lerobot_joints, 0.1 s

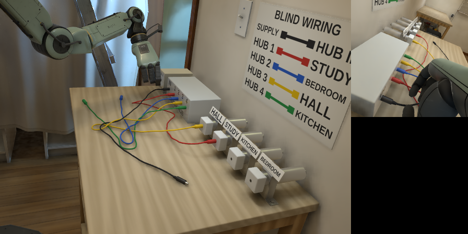R joints -31 32 73 -39 -110 118, 655 189 915, 27 3 -96, -5 -100 -5, 9, tips 22 37 128, 24 77 131, 8 53 89, -14 48 79. Torso joints 692. Base. Camera 314 -866 1315, 35 83 -44, 94 -34 11
{"j1.pos": -31.4, "j2.pos": 32.0, "j3.pos": 73.3, "j4.pos": -38.9, "j5.pos": -110.5, "j6.pos": 117.7, "grip.pos": 8, "thumb_x.pos": 21.9, "thumb_y.pos": 36.6, "thumb_z.pos": 128.2, "index_x.pos": 23.6, "index_y.pos": 76.6, "index_z.pos": 130.6, "middle_x.pos": 7.9, "middle_y.pos": 52.5, "middle_z.pos": 89.2, "ring_x.pos": -13.6, "ring_y.pos": 48.5, "ring_z.pos": 79.2, "t1.pos": 692.4, "forward.pos": 0.0, "left.pos": 0.0, "turn_left.pos": 0.0}

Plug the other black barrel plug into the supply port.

{"j1.pos": -31.4, "j2.pos": 31.9, "j3.pos": 72.1, "j4.pos": -38.6, "j5.pos": -109.4, "j6.pos": 118.6, "grip.pos": 8, "thumb_x.pos": 21.6, "thumb_y.pos": 36.4, "thumb_z.pos": 128.1, "index_x.pos": 23.6, "index_y.pos": 77.1, "index_z.pos": 130.7, "middle_x.pos": 7.9, "middle_y.pos": 52.9, "middle_z.pos": 89.1, "ring_x.pos": -13.7, "ring_y.pos": 49.0, "ring_z.pos": 78.7, "t1.pos": 701.2, "forward.pos": 0.0, "left.pos": 0.0, "turn_left.pos": 0.0}
